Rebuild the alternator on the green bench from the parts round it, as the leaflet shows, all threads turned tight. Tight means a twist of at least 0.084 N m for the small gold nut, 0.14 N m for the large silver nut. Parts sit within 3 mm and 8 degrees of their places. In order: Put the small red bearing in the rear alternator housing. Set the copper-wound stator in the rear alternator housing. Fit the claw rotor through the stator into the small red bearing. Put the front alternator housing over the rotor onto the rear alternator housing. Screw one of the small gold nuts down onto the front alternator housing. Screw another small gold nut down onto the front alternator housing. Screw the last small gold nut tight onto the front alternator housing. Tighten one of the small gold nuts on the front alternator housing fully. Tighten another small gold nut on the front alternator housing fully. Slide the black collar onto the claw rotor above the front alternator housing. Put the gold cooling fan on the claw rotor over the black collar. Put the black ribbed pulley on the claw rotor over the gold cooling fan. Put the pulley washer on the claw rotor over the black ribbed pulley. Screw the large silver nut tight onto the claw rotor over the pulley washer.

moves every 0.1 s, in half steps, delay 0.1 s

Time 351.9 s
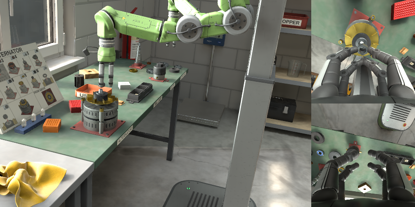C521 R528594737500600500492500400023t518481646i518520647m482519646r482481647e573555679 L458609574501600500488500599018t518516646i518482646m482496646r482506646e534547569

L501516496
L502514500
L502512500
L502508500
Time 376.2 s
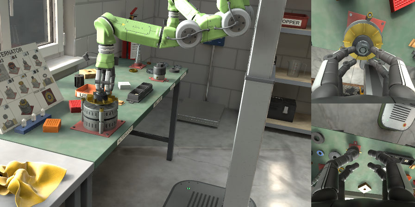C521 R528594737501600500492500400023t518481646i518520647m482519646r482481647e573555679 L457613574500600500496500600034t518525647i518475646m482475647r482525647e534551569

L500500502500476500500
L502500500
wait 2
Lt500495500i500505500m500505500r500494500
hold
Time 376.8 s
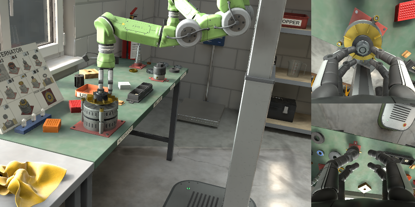C521 R528594737500600500492500400023t518481646i518520647m482519646r482481647e573555679 L457613574500600500485500599034t518525647i518475646m482475647r482525647e534551569

Lt500495500m500505500r500494500
Lt500495500i500505500m500505500r500494500
Lt500495500i500505500m500505500r500494500
Lt500495500i500499500m500505500r500494500
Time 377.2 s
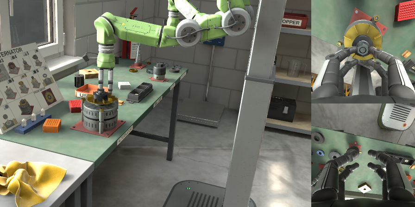C521 R528594737500600500492500400023t518481646i518520647m482519646r482481647e573555679 L457613574500600500485500599022t518518647i518480647m482481647r482518647e534551569

Lt500501500i500499500m500505500r500494500
Lt500501500m500505500r500494500
Lm500505500r500494500
Lm500505500r500494500
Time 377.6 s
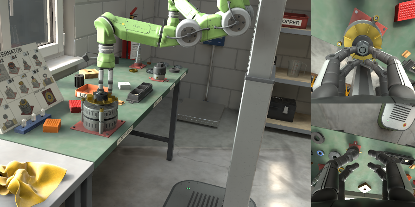C521 R528595737500600500492500400023t518481646i518520647m482519646r482481647e573555679 L457613574500600500486500599023t518518647i518479647m482487647r482511647e534551569

Lm500505500r500494500
Lm500505500
Lm500505500
Lt500491497i500512496m500510495r500489494
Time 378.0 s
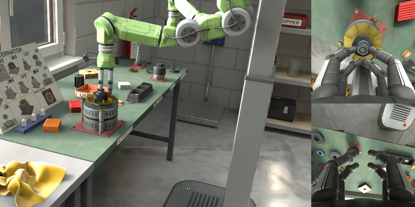C521 R528594737500600500492500400023t518481646i518520647m482519646r482481647e573555679 L457613574500600500486500599023t518518647i518479647m482492647r482506648e534551569

Lt500483493i500523491m500520488r500478487
Lt500478490i500531486m500528482r500470481
L501498496502514502500
L502498491502542502500i500529486
L502498489500572500500
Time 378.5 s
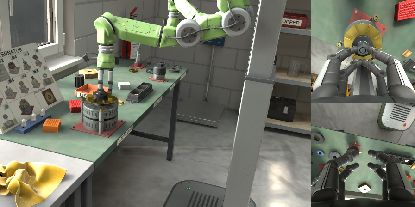C521 R528594737500600500492500400023t518481646i518520647m482519646r482481647e573555679 L458614574500600501494499600018t518516646i518482646m482494646r482504646e535552569

L499498486500594500500
L495498485500608500500
L493498485500614502500
L490498490500612502500
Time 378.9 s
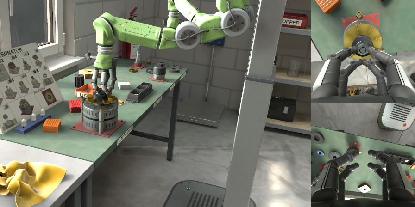C521 R528594737500600500492500400023t518481646i518520647m482519646r482481647e573555679 L457614571500600500563499578018t519516646i518482646m482494646r482504646e533554568

L488498492500612500500
L487498495500614500500
L485498499500612500500
L486498503500612500500
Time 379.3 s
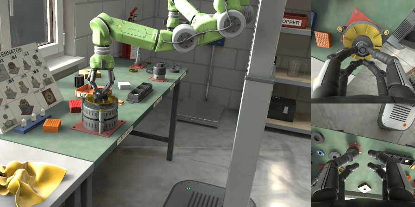C521 R528594737500600500492500400023t518481646i518520647m482519646r482481647e573555679 L454614569501600500600499504018t518516646i518482646m482494646r482504646e530557568

L487498505500612500500
L489498508500614500500
L492498512500614500500
L495498515500614500500
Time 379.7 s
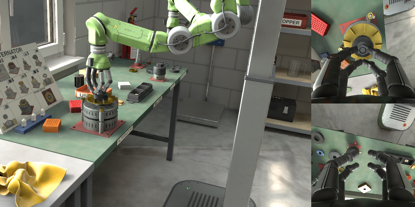C521 R528594737500600500492500400023t518481646i518520647m482519646r482481647e573555679 L450614570501600499568499427018t518516646i518482646m482494646r482504646e526559568

L497498517500614500500
L501498516502612500500
L506498517502612500500
L507498517500612500500
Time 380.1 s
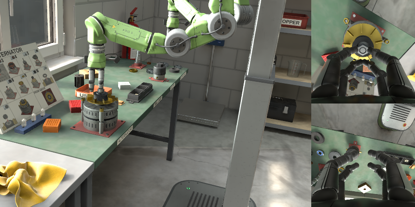C521 R528594737501600500492500400023t518481646i518520647m482519646r482481647e573555679 L449614573500600500489500401018t518516646i518482646m482494646r482504646e525562569

L511498514500614500500
L515498511500614500500
L516498509500612500500
L518498507500612500500
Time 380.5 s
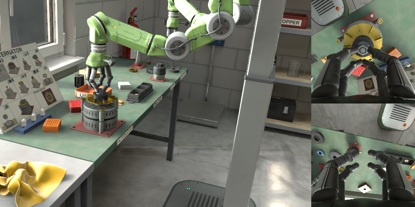C521 R528594737500600500492500400023t518481646i518520647m482519646r482481647e573555679 L450614577499600500418499443018t518516646i518482646m482494646r482504646e527565570

L519498504500612500500
L518498500500602500500
L516498497498584500500
L511498496498556500500
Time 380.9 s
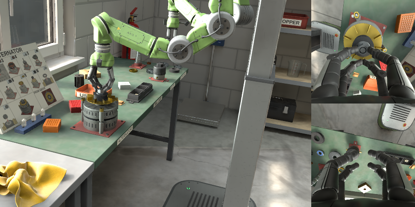C521 R528594737500600500492500400023t518481646i518520647m482519646r482481647e573555679 L454614578499600500402499519018t518516646i518482646m482494646r482504646e530568570

L505498497500524500500
hold
L502498498500500500500
hold
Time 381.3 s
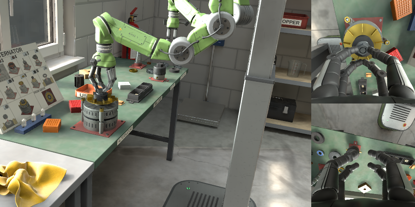C521 R528595737500600500492500400023t518481646i518520647m482519646r482481647e573555679 L454614577499600500407499537018t518516646i518482646m482494646r482504646e530569570

hold
Lt500489496i500515494m500514493r500485492
L502498500500498500500t500499500i500501500m500501500r500499500
L502498500500494500500t500501500i500499500m500499500r500501500
L502498498500486500500t500501500i500499500m500499500r500501500
L498500498500458500500t500502499i500498499m500499499r500502499
L492500500500428500500t500502499i500498499m500498499r500502499
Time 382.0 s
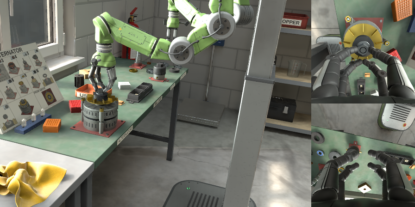C521 R528594737500600500492500400023t518481646i518520647m482519646r482481647e573555679 L454614577499600500404499527023t518519647i518480646m482491646r482506647e529568570

L487500498500406500500t500508499i500492500m500487500r500512500
L487498495500394500500t500510500i500492501m500485501r500518501
L488498492500390500500t500508500i500495501m500486501
L490498490500390500500t500501500i500499500r500510500
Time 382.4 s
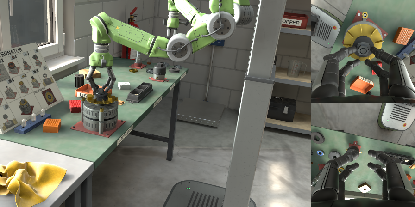C521 R528594737500600500492500400023t518481646i518520647m482519646r482481647e573555679 L451614577500600499410500456038t518528646i518474646m482480646r482518647e527564570

L491498487500392500500t500496500i500502500
L495498485500390500500
L497500484500390502500
L501500484500390502500
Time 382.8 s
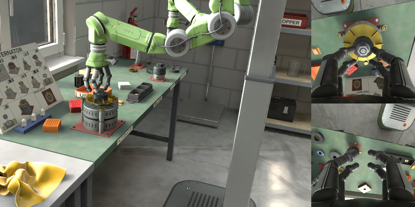C521 R528594737500600500492500400023t518481646i518520647m482519646r482481647e573555679 L449614574500600499473500404035t518525646i518474646m482475647r482524647e526560569

L503498485500390500500e501492496
L507498484500390500500
L509498486500392500500
L512500487500390500500
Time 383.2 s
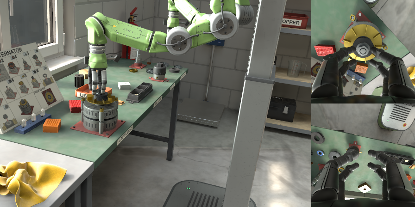C521 R528594737500600500492500400023t518481646i518520647m482519646r482481647e573555679 L450614571500600500553500415034t518525646i518475646m482475647r482525647e527558568

L514498491500390500500
L517498493500390500500
L518498496500390500500
L518500498500390500500
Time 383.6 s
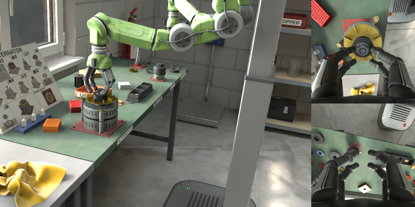C521 R528594737500600500492500400023t518481646i518520647m482519646r482481647e573555679 L453614569501600500599499483034t518525646i518475646m482475647r482525647e530554568

L517500503500390500500e515492501
L515498505500390500500
L514500509500390500500
L511500512500390500500e509496502
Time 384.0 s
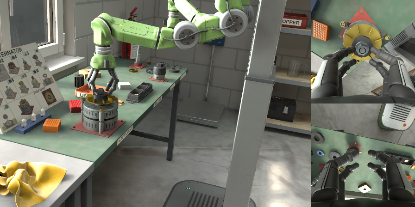C521 R528594737500600500492500400023t518481646i518520647m482519646r482481647e573555679 L456614570500600500578500562034t518525646i518475646m482475647r482525647e533551568

L509498513500390500500e507502503
L507498513500394500500e505504503
L502498512500410500500e502500502
L502500510500430500500e500498502
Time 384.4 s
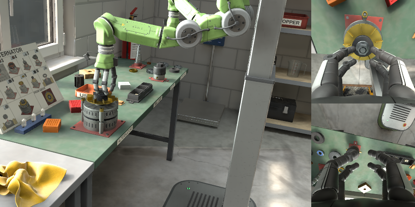C521 R528594737500600500492500400023t518481646i518520647m482519646r482481647e573555679 L458614573500600500509500600034t518525646i518475646m482475647r482525647e534552569

L501498506500460502500
hold
L502498498500498500500
hold
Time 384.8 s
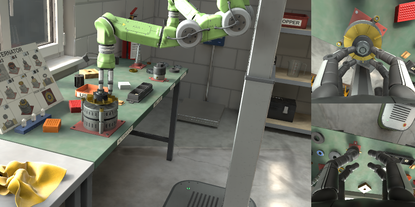C521 R528594737500600500492500400023t518481646i518520647m482519646r482481647e573555679 L457614574499600500484500599034t518525646i518475646m482475647r482525647e535552569

hold
L502500500t500498500i500503500m500503500r500497500
Lt500496500i500505500m500505500r500495500
Lt500496500m500505500
Lt500496500i500505500m500505500r500495500
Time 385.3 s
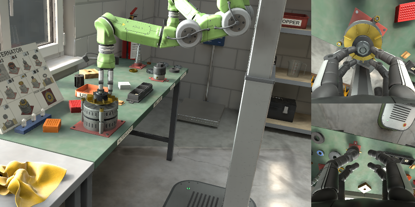C521 R528594737500600500492500400023t518481646i518520647m482519646r482481647e573555679 L457614574500600500484500599028t518522646i518478646m482478647r482522647e535552569

Lt500496500i500505500m500505500r500495500
Lt500496500i500505500m500505500r500495500
Lt500496500i500499500m500505500r500495500
Lt500501500i500499500m500505500r500495500
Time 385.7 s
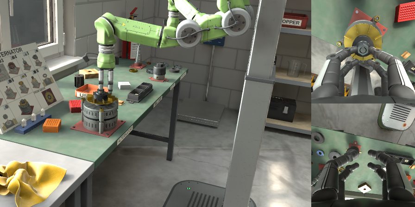C521 R528594737500600500492500400023t518481646i518520647m482519646r482481647e573555679 L457614574500600500484500599021t518518647i518481647m482483647r482516647e535552569

Lt500501500m500505500r500495500
Lm500505500r500495500
Lm500505500r500495500
Lm500505500r500495500
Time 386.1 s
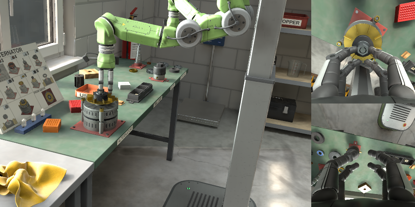C521 R528594737500600500492500400023t518481646i518520647m482519646r482481647e573555679 L457614574500600500484500599024t518519647i518479647m482489647r482511647e535552569

Lm500505500r500495500
Lt500499499i500503499m500502499r500498499
Lt500486495i500520492m500517491r500483491
Lt500475489i500536482m500532479r500468479
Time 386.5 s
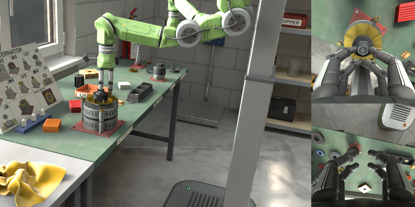C521 R528594737500600500492500400023t518481646i518520647m482519646r482481647e573555679 L457614574500600500484500599020t518518646i518481646m482494646r482506646e535552569

L502498498500506500500t500469483i500544472m500540469r500460469
L501498496500528500500i500543473r500462470
L500498492500554500500t500470483r500462470
L500498488500580500500
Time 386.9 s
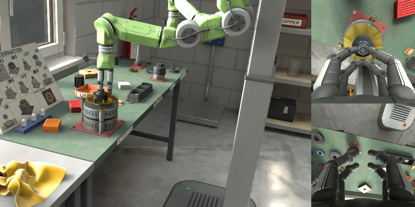C521 R528594737500600500492500400023t518481646i518520647m482519646r482481647e573555679 L458614573500600500505500600017t518516646i518483646m482495645r482504645e534552569

L497498486500596500500
L495498485500604500500
L491498487500606500500
L490498490500606500500
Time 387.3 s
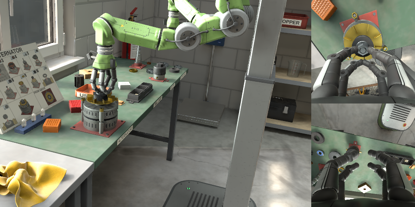C521 R528594737500600500492500400023t518481646i518520647m482519646r482481647e573555679 L456614570501600500573500568017t518516646i518483646m482495645r482504645e533555568

L488498492500606500500
L487498495500606502500
L487498498502606502500
L486498503500608500500
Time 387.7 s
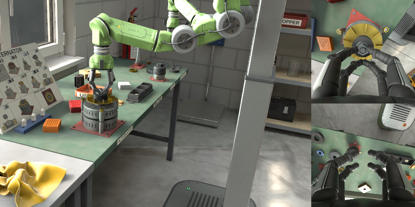C521 R528594737500600500492500400023t518481646i518520647m482519646r482481647e573555679 L453614569500600500600500494017t518516646i518483646m482495645r482504645e530557568

L487498505500608500500
L489498508500606500500
L492498510500606500500
L495498513500606500500
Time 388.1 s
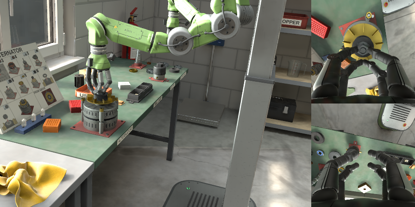C521 R528594737500600500492500400023t518481646i518520647m482519646r482481647e573555679 L450614570500600500565500424017t518516646i518483646m482495645r482504645e527560568

L495498515500606500500
L499498515500606500500
L503498516500604500500
L505498515500596500500
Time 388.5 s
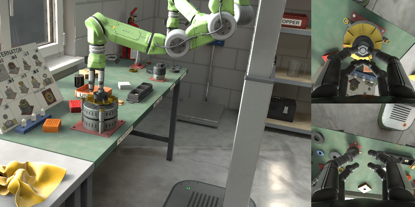C521 R528594737500600500492500400023t518481646i518520647m482519646r482481647e573555679 L449614574500600500490500401017t518516646i518483646m482495645r482504645e525562569

L507498513500586500500
L508498509500566500500
L507498505500548500500
L507498503500538500500
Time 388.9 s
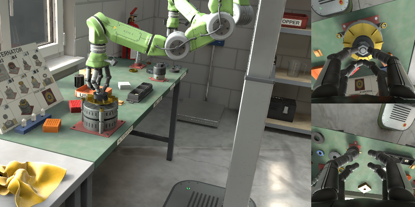C521 R528594737500600500492500400023t518481646i518520647m482519646r482481647e573555679 L449614576499600500441499419017t519516646i518483646m482495645r482504645e526564570

L507498503500536500500
L507498503500538498500
L507498503500538498500
L509498502500536500500
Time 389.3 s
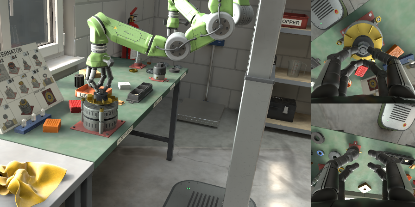C521 R528595737500600500492500400023t518481646i518520647m482519646r482481647e573555679 L450614577500600500421500439017t519516646i518483646m482495645r482504645e526565570

L509498502500538500500
L508498500500538500500
L508498500500536500500
L508498500500532500500
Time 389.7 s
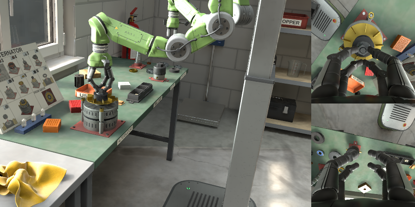C521 R528594737500600500492500400023t518481646i518520647m482519646r482481647e573555679 L451614577500600500407500462017t520516646i518483646m482495645r482504645e527566570

L506498499500526500500
L504498499500516500500
hold
hold
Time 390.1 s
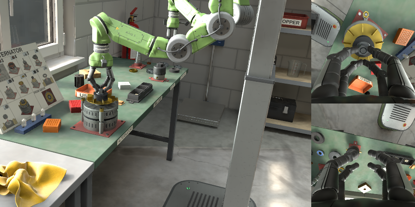C521 R528594737500600500492500400023t518481646i518520647m482519646r482481647e573555679 L452614577500600500404500473018t521516646i518482646m482495645r482504645e528566570

Lt498477488i501534482m500531479r500470479
Lt499492497i500513496m500512495r500489495
Lt500501500i500500501m500499500r500501500
Lt500501500i500499500
Lt500501500i500499500m500498500r500501500
Lt500501499i500498499m500498499r500501499
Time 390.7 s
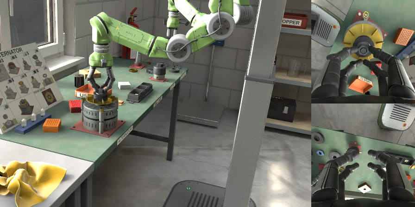C521 R528594737500600500492500400023t518481646i518520647m482519646r482481647e573555679 L452614577500600500404500474023t521519646i518480647m482493646r482507646e527566570

Lt499505500i500495499m500493500r500507500
Lt498510500i500491499m500484500r500516500
Li500493500m500485501r500516501
Lt499503501i500497501m500489501r500512501
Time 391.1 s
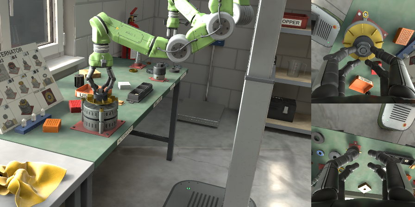C521 R528594737500600500492500400023t518481646i518520647m482519646r482481647e573555679 L452614577500600500403500474038t519527646i518473646m482481646r482519646e527566570

Lt499498501i500502501
L502496500m500497500
L502492498
L503480495m500499500r500501500
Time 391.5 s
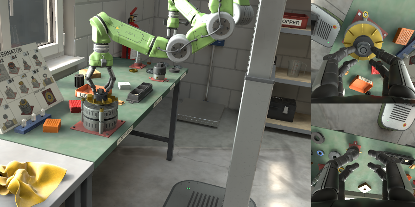C521 R528594737500600500492500400023t518481646i518520647m482519646r482481647e573555679 L452613577500600500403500474035t518525647i518474647m482475646r482524646e527566570

L504470491
L509462476
Re498498500 L516458456e502498489
L520460437e505492485
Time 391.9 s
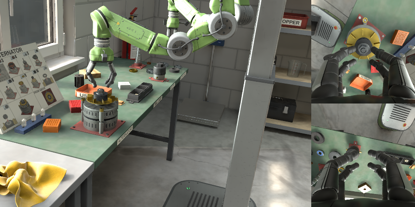C521 R528595737500600500492500400023t518481646i518520647m482519646r482481647e573555679 L454606572499600500403499474035t518525647i518475647m482475646r482525646e528564569

L525466422
L528468415
L528472415
L525472423
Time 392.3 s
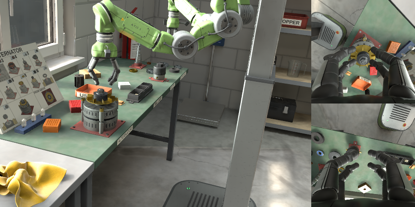C521 R528594737500600500492500400023t518481646i518520647m482519646r482481647e573555679 L459599554499600500403499474035t518525647i518475647m482475646r482525646e531561564

L521478434
L515484452
L511490471
L507496486
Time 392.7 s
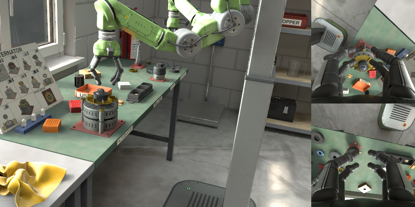C521 R528594737500600500492500400023t518481646i518520647m482519646r482481647e573555679 L462595543500600500403500474035t518525647i518475647m482475646r482525646e532559561

Le511454502
hold
hold
hold
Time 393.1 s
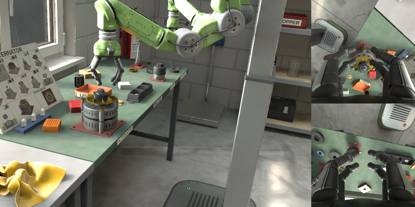C521 R528594737500600500492500400023t518481646i518520647m482519646r482481647e573555679 L462595543500600500403500474035t518525647i518475647m482475646r482525646e532559561

hold
hold
hold
hold
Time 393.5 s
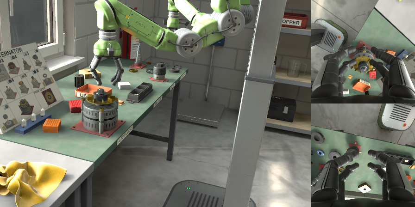C521 R528594737500600500492500400023t518481646i518520647m482519646r482481647e573555679 L462595543500600500403500474035t518525647i518475647m482475646r482525646e532559561

hold
L502498500
done
